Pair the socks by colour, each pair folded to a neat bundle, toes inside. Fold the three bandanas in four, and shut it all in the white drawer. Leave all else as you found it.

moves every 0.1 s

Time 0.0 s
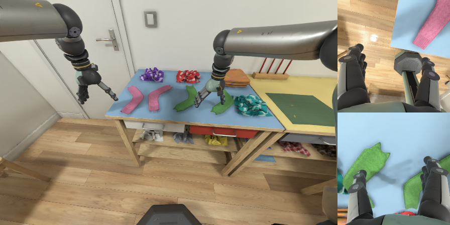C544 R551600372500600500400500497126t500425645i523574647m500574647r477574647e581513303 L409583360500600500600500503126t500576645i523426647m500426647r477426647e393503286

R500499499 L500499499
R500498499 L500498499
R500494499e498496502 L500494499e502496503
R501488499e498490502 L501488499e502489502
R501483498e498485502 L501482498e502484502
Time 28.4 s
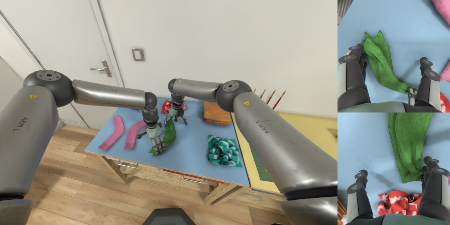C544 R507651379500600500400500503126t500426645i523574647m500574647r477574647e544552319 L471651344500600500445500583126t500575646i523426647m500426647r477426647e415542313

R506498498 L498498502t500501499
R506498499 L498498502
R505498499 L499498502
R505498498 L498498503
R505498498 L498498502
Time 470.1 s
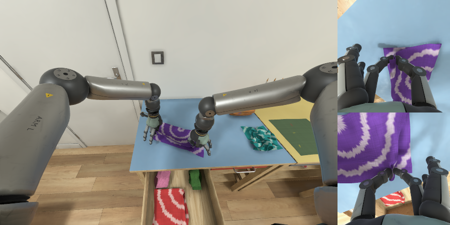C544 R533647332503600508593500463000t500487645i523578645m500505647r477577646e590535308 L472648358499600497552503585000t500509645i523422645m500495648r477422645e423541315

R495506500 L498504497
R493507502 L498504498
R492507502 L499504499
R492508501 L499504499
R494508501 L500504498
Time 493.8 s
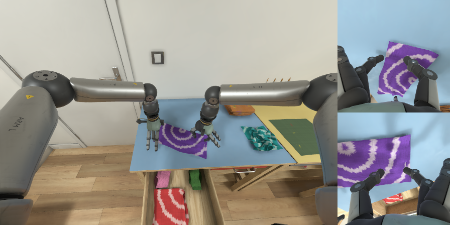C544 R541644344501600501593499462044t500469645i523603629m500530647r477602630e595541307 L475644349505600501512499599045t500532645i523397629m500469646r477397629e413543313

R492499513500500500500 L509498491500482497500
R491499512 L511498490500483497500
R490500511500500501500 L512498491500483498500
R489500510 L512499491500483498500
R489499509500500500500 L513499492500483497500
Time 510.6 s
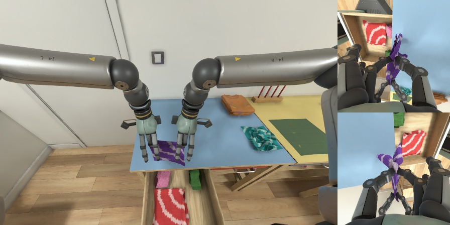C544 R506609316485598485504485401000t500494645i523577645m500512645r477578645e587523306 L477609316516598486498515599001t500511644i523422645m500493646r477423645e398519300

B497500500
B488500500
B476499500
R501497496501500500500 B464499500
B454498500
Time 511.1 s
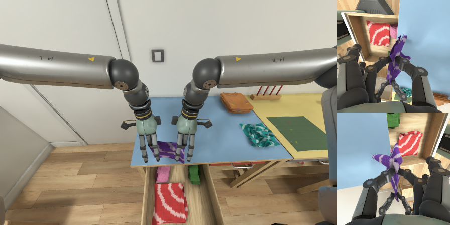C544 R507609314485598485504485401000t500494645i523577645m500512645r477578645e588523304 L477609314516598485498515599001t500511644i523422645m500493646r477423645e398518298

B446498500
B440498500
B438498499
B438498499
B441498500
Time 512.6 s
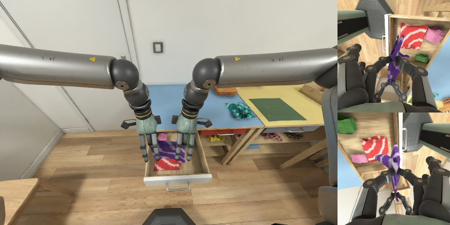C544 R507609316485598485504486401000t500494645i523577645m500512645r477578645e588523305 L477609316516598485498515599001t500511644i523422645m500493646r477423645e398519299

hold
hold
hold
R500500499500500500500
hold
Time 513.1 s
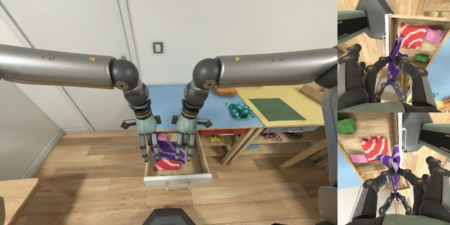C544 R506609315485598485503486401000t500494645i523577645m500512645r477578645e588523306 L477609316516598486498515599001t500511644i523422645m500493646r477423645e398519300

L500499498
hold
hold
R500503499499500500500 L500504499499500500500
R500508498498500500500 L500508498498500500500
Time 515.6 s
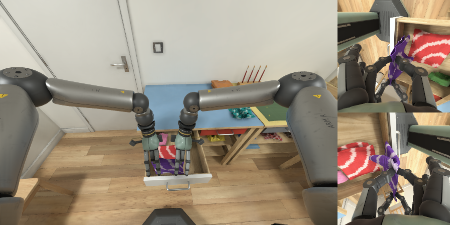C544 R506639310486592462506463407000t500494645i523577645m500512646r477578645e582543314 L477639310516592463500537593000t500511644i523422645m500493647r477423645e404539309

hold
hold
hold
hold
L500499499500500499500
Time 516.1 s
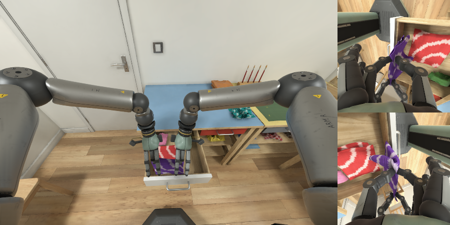C544 R506639310486592462506463407000t500494645i523577645m500512646r477578645e582543314 L477639310516592463500537593000t500511644i523422645m500493647r477423645e404539309

hold
hold
hold
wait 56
R500498505501500500500 L499498505501500500500
R500496512502500500500 L499496512502500500500
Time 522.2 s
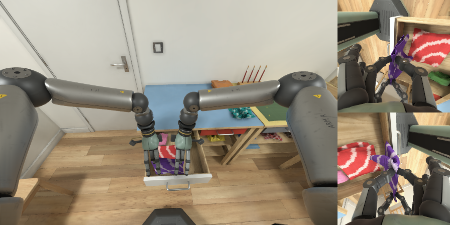C544 R506639311486592463506463407000t500494645i523577645m500512646r477578645e582543314 L477639311517592464500537593000t500511644i523422645m500493647r477423645e403539309

R499495519503500500500 L499495519503500500500
R499494524504500500500 L499494524504500500500
R499494526504500500500 L499494526505500500500
R499494527505500500500 L499494526505500500500
R499495527505501500500 L499494527505500500500
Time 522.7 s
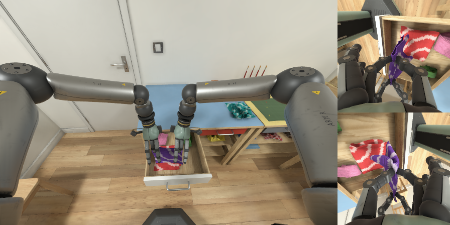C544 R506636324486594469506470405000t500494645i523577645m500512646r477578645e578540314 L477636324517594471500530595000t500511644i523422645m500493647r477423645e406536309

R499495527505501500500 L499495527505499500500
R499496526504500500500 L499497526505499500500
R499497527505500500500 L499497527505500500500
R499498527505501500500e488495502 L499498527505500500500e512495503
R499498527506501500500 L499499527505500500500
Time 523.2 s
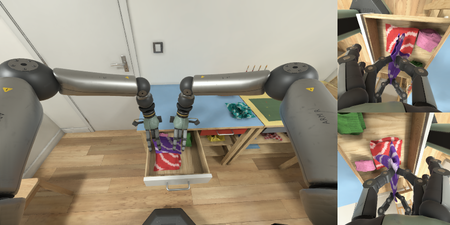C544 R505635340485596477505478403000t500494645i523577645m500512646r477578645e573538315 L476635340517596479499522598000t500511644i523422645m500493647r477423645e410534310

R499499526507500500500 L500499526506499500500
R499499526507500500500 L499499526507499501500
R499499527507501500500 L499499527508499501500
R499500526508501500500 L500500527508499500500
R499501526508501500500 L500501526508500500500
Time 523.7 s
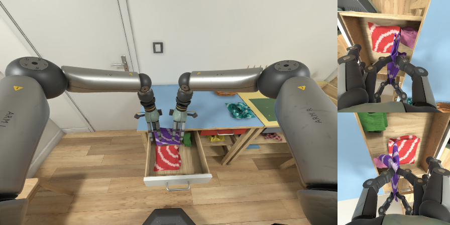C544 R505635355485598490504491401000t500494645i523577645m500512645r477578645e569537316 L475635356516598491498509600000t500511644i523422645m500493646r477423645e415534311

R499501526507501501500 L500501525507500500500
R499501520506500501500 L499501520506499500500
R500500514505500500500 L499500515505499500500
R500499507 L500499507
hold
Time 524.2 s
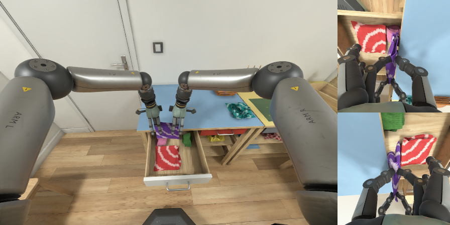C544 R504636366485599499503500400000t500494645i523577645m500512645r477578645e566538316 L475636366516599500497500600000t500511644i523422645m500493646r477423645e417535312

hold
hold
hold
hold
hold
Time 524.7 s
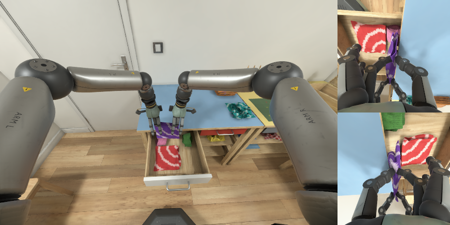C544 R504636366485599499503500400000t500494645i523577645m500512645r477578645e566538317 L475636366516599501497500600000t500511644i523422645m500493646r477423645e417535312

hold
hold
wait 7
R500502497 L500502497
R500505496499500500500 L500506495499500500500
R500509494498500500500 L500509493
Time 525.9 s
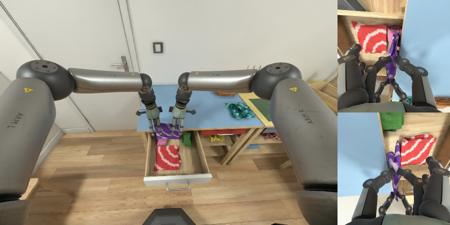C544 R504638365485599498503499400000t500494645i523577645m500512645r477578645e566539317 L475638365516599500497501600000t500511644i523422645m500493646r477423645e417536312

R500511492498500500500 L500511492498501500500
R501511490498500500500 L500511491498501500500
R501510490 L501511490498500500500
R501510489498500500500 L501510489497500500500
R501509489497500500500 L500509490497500500500
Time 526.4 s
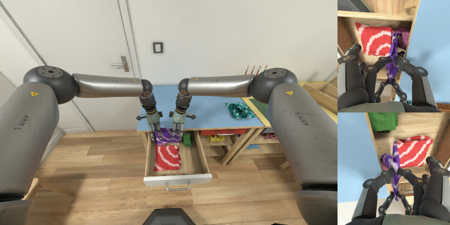C544 R505644360485599494504495400000t500494645i523577645m500512645r477578645e567542317 L475644360516599495498506600000t500511644i523422645m500493646r477423645e417539313

R500509489497500500500 L500509489497500500500
R500509489497500500500 L500509488497500500500
R500508488497500500500 L500508488497501500500
R501508487497500500500 L500507488497501500500
R501507487497500500500 L500507487497500500500
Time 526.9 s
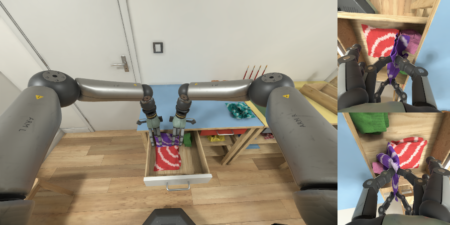C544 R505649354485598488504489401000t500494645i523577645m500512645r477578645e568546317 L475649354516598489498512599000t500511644i523422645m500493647r477423645e417542314

R500507486497500500500e499503501 L500507486497500500500
R500507486497500500500 L500507486497500500500
R501506486497500500500 L500506486497500500500
R501505488497500500500 L500505488
R500503491 L500502491498500500500
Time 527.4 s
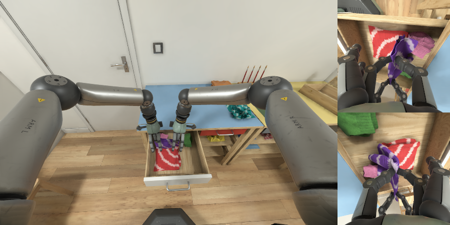C544 R505654347485597483504483401000t500494645i523577645m500512646r477578645e569548318 L476654347516597484498516599000t500511644i523422645m500493647r477423645e415546314

R500501495499499500500 L500501495
hold
L500499499
hold
hold
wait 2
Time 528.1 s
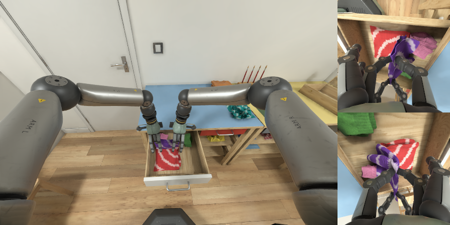C544 R505654347485597482505483402000t500494645i523577645m500512646r477578645e569549318 L476654347516597483498518598000t500511644i523422645m500493647r477423645e415546314

hold
R500499498
hold
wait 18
R500500498 L500500497
R500502496499501500500 L500502495499500500500
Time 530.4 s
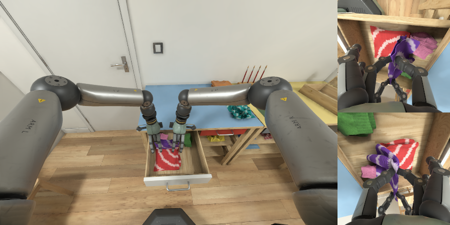C544 R505654346485597482505483402000t500494645i523577645m500512646r477578645e569549318 L476654346516597483498518598000t500511644i523422645m500493647r477423645e415546314

R501502494498500500500 L500503495
R501502494 L500502495499501500500
R500503495499500500500 L500502495498501500500
R500503495 L500503494
R500503494498500500500 L500503495499500500500
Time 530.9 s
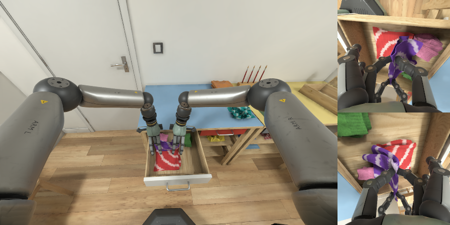C544 R505656344485597479505480402000t500494645i523577645m500512646r477578645e569550318 L476656344516597480499520598000t500511644i523422645m500493647r477423645e415547314

R500502494 L500502495499500500500
R500502495499500500500 L500502495498500500500
R501503495499500500500 L500503494
R501503495498500500500 L500503494499500500500
R500503495 L500503495499500500500
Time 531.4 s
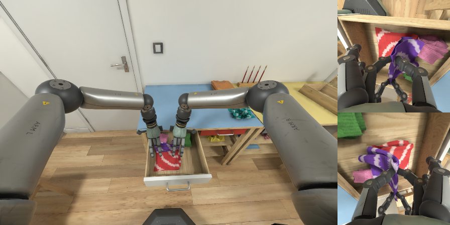C544 R505658341485596476505477403000t500494645i523577645m500512646r477578645e569552318 L476658341516596477499523597000t500511644i523422645m500493647r477423645e415549314

R500502495499500499500 L500503495498500500500
R500502494498500499500 L500503495
R500503495498500500500 L500502495499500500500
R500503495 L500502495498500500500
R500503494499500500500 L500503495
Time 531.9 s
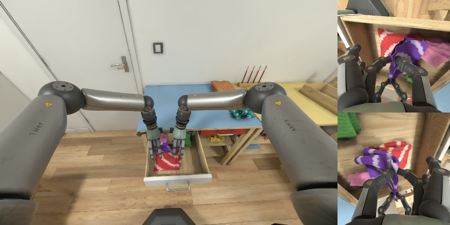C544 R505660339485595474505474403000t500494645i523577645m500512646r477578645e568553318 L476660339516595474499526596000t500511644i523422645m500493647r477423645e416550314

R500503494498500500500 L500504495499500500500
R501503495 L500503495499500500500
R500503496499500500500 L500503495499501500500
R500503495498500500500 L500503495498501500500
R500503495 L500503495e504502501
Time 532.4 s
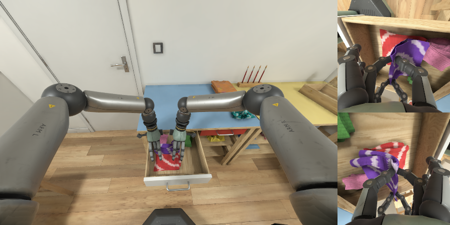C544 R505662337485594471505471404000t500494645i523577645m500512646r477578645e568555318 L476662337516595472500529596000t500511644i523422645m500493647r477423645e416552314

R500503495499500500500 L500503495499500500500e502501502
R500502495499500500500 L500502495498500500500e503503502
R500502495498500500500 L500502495e503503501
R501504495 L500504495499500500500
R500504495499500500500 L500503496499500500500
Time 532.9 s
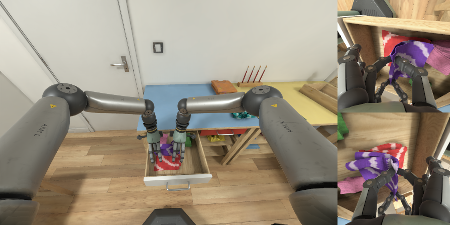C544 R505664334485594468505469405000t500494645i523577645m500512646r477578645e568556318 L476664335516594469500531595000t500511644i523422645m500493647r477423645e417552315

R500503495499500500500 L500503496498500500500
R500503495498500500500 L500503495
R501503495 L500503494499500500500
R501503495499500500500 L500504495499500500500
R500503496499500500500 L500504495499500500500
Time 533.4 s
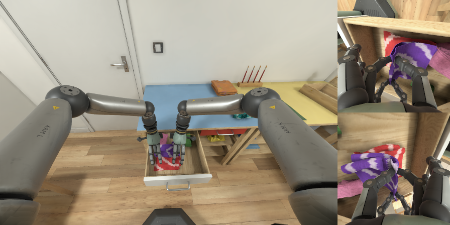C544 R505666332485593466505466406000t500494645i523577645m500512646r477578645e568558318 L476666333516593467500534594000t500511644i523422645m500493647r477423645e417554315

R500504495 L501503495498501500500
R500504495499500500500 L500503495
R501503495498500500500 L500503496499500500500
R500503496 L500503496
R500504496499500500500 L500504496499500500500
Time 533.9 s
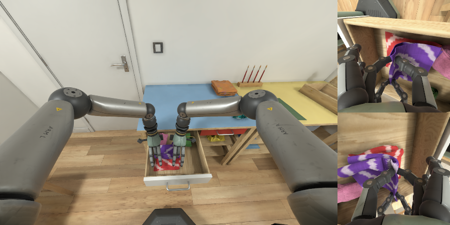C544 R505668330485592463505464407000t500494645i523577645m500512646r477578645e567560318 L476668330516592464500536593000t500511644i523422645m500493647r477423645e418556315

R500503495499500500500 L500504495
R501503495499500500500 L500504495499500500500
R501504496499500500500 L500503496
R500504496499500499500 L500503496499500500500
R500503495499500500500 L500503496498500500500
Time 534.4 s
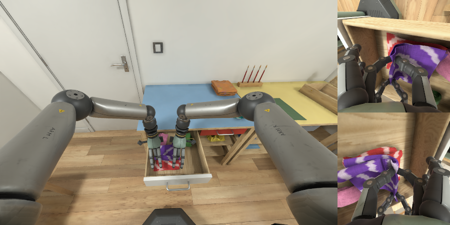C544 R505670328486591462505462408000t500494645i523577645m500512646r477578645e566562318 L476670329516591462500538592000t500511644i523422645m500493647r477423645e418558315

R500503495499500500500 L499504496
R500504496499500500500 L500504495499500500500
R500504496499500500500 L500504495
R500503496499500500500 L500503495499500499500
R500503495498499500500 L500503495
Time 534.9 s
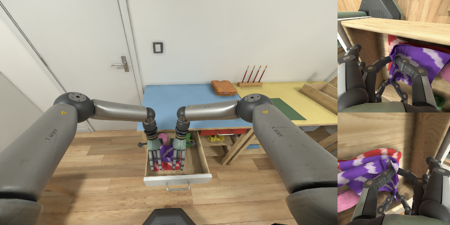C544 R505673326486590459505460409000t500494645i523577645m500512646r477578645e566564318 L476673326517590460501540592000t500511644i523422645m500493647r477423645e419560315

R500504495 L500504496499500500500
R500504496499500500500 L500504496
R501504496 L500504496498500500500
R501504496499500500500 L500504496
R500504496e494500501 L500504496499501500500
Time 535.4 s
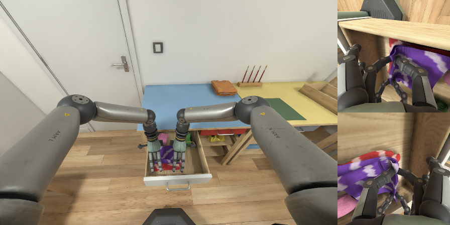C544 R506676324486589457506458410000t500495645i523577645m500512646r477578645e565566318 L476676325517589458501542591000t500511644i523422645m500493647r477423645e419562315

R500504496499500500500e494501501 L500504496499501500500
R500503496499500500500 L500503496499500500500
L500502497
hold
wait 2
Rt500527482i500502499m500459473r500502499 Lt500473484i500498499m500542469r500498499
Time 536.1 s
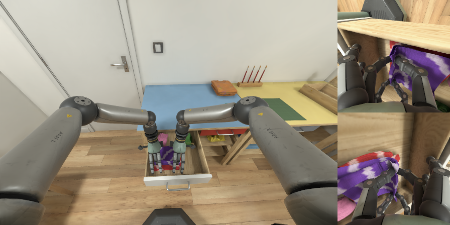C544 R506677323486589456506457410000t500495645i523577645m500512646r477578645e564566318 L476677324516589457501543590000t500511644i523422645m500493647r477423645e420564315

Rt500512492i500510495m500475487r500511494 Lt500486492i500489494m500524484r500489495
Rt500492499i500516491m500498498r500519489 L500498499t500504499i500480488m500499497r500484491
Rt500483501i500519488m500509501r500515491 Lt500512501i500482489m500487500r500482489
Rt500482500i500519487m500512501r500512491 L500499499t500513502i500487491m500485501r500485489
Rt500486501i500516488r500508494 Li500492494r500490492
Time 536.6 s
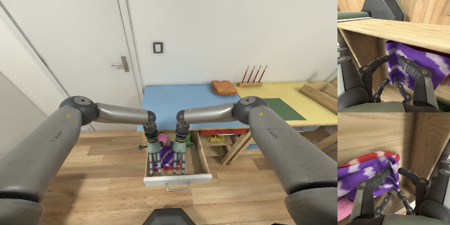C544 R506677323486589456506457410022t500480645i523599632m500519646r477597634e564566318 L476677324516589457501543590021t500520645i523400632m500481647r477402633e420564315

Rt500494500i500507495m500504501r500507494 Lt500505501m500495501r500494495
Rt500499500 Lt500501500m500499500
Rm500499500 Li500498498
R500499499t500505499i500498502m500494498r500499501 L500499499
Rt500507498i500496504m500490497r500494505 L500498499
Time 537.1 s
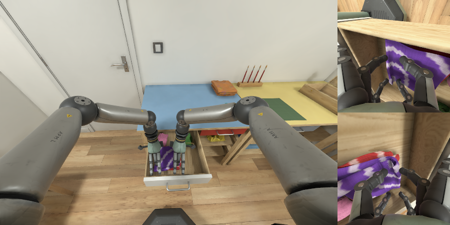C544 R506677323486589456506457410023t500478645i523601630m500519646r477602630e564566318 L476677324516589457501544590026t500523645i523399631m500479647r477397629e420564315

R500498499t500500501i500501499m500501500r500501500
Rt500498501 L500498499i500497497
R500498499 L500497499
R501498499
hold
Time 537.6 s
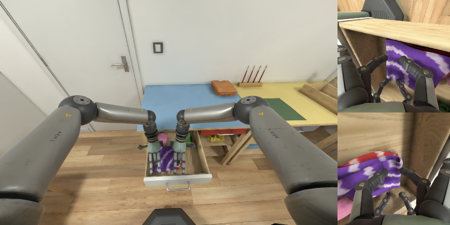C544 R506676323486589456506457410025t500478645i523603629m500521646r477602629e564566318 L476676324516589457501543590026t500523645i523399631m500479647r477397629e420563315

hold
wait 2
R500495497 L500495496
R500490494499499500500 L500491493
R500486492 L500486492
R499483492501500499500 L500483491500499501500
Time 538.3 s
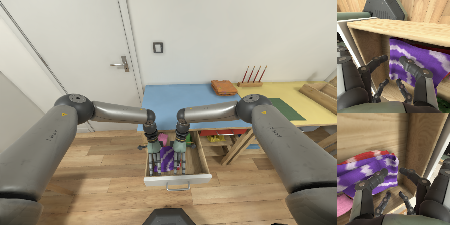C544 R506673321486588455507456411025t500478645i523603629m500521646r477602629e566564318 L476673322516589457501543590026t500523645i523399631m500479647r477397629e417561314

R500480493503500499500 L500480493503499501500
R501479495505500500500 L500479495505500500500
R500478496506500501500 L500478496506500500500
R500479498506501500500 L500479497506500501500
R501481498506501499500 L499481497506500501500e492482498
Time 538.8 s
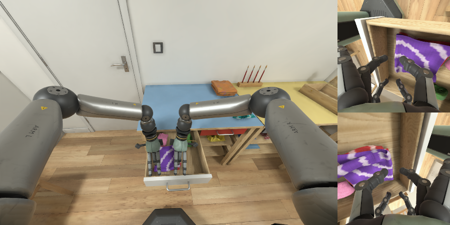C544 R506662320486592464506464407025t500478645i523603629m500521646r477603629e574556317 L477662320516593465500535594026t500523645i523399631m500479647r477397629e410553313

R502482499506500499500 L498482498506499501500
R505482500506500499500 L495482500506500502500
R508483501506500499500 L492483500506500502500
R510484501506500498500 L490484501506500502500
R512483502506500498500 L488483502506500502500
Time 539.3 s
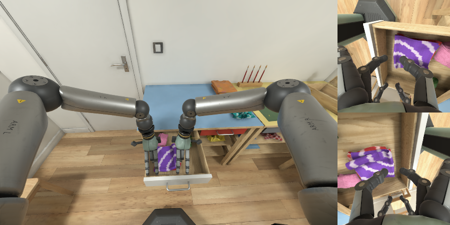C544 R509652320488596475505476403025t500478645i523603629m500521646r477603629e579549315 L473652320513596477498524597026t500523645i523399631m500479647r477397629e405544311

R514484504506500499500 L486485502506500502500
R516485504507500499500 L484486502506500502500
R518486505507500498500 L481486504506500502500
R519487505506500498500e511487493 L481487504506500502500
R516490505505500499500e510489493 L484490504505500502500
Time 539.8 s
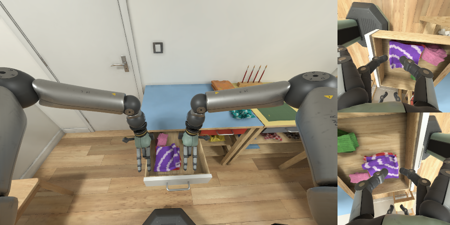C544 R518645324491599487504488401025t500478645i523603629m500521646r477603629e588541311 L464645323510599488497512599026t500523645i523399631m500479647r477397629e397537306

R511493504503500499500 L488493503504500501500
R507497502 L493496501
R502498500
hold
hold
hold
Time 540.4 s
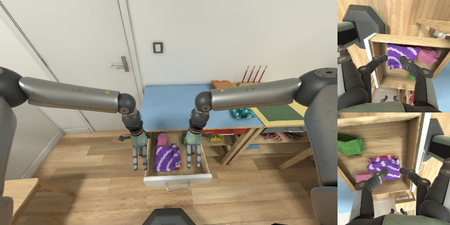C544 R521643325492599490504490401025t500478645i523603629m500521646r477603629e590539309 L460643324509599492497509600026t500523645i523399631m500479647r477397629e394535304

R493502502501500501500
R485506506502500501500
R477510509502501501500
R473513511502501502500
R473517512503500502500
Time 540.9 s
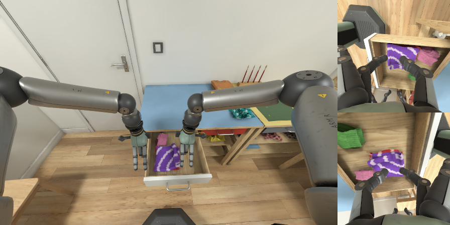C544 R512647329490599492503493400025t500478645i523603629m500521646r477603629e583543313 L461643324509599491497509600026t500523645i523399631m500479647r477397629e394535304

R474518512503500502500
R477519511503501503500
R480520510504501503500
R483522510503500502500
R485523510503500502500
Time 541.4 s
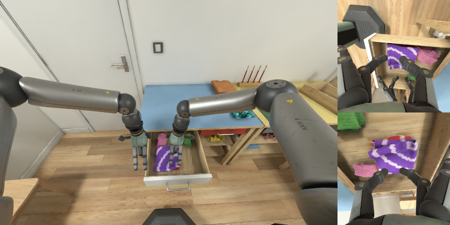C544 R500658336486599498503498400025t500478645i523603629m500521646r477603629e572552317 L461643324509599492497509600026t500523645i523399631m500479647r477397629e394535304

R488525509e484516504
R490528509e482518503
R491528508501500501500e484519502
R494529506
R502521504
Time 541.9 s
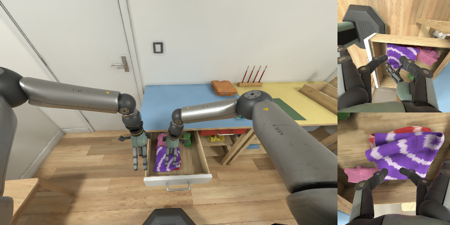C544 R495674341485599499503500400025t500478645i523603629m500521646r477603629e564562319 L461643324509599491497509600026t500523645i523399631m500479647r477397629e394535304

R508511503
R508504502
hold
hold
hold
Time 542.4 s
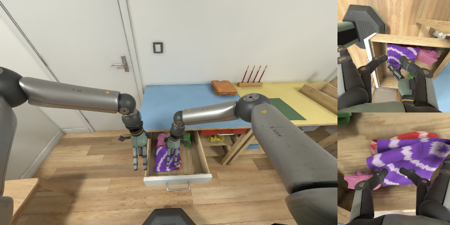C544 R497678342485599500503500400025t500478645i523603629m500521646r477603629e565563318 L461643324509599492497509600026t500523645i523399631m500479647r477397629e394535304

R502499499
R505499498
R508499498
R510499498
R511499499
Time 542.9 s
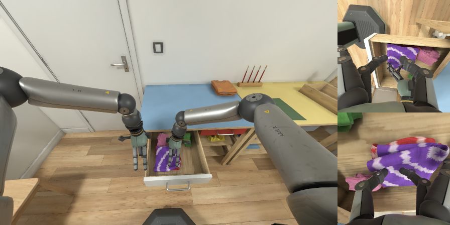C544 R500678342485599500503500400025t500478645i523603629m500521646r477603629e568563318 L461643324509599491497509600026t500523645i523399631m500479647r477397629e394535304

R511499499
R510499498
R510499498
R511499498
R511498498
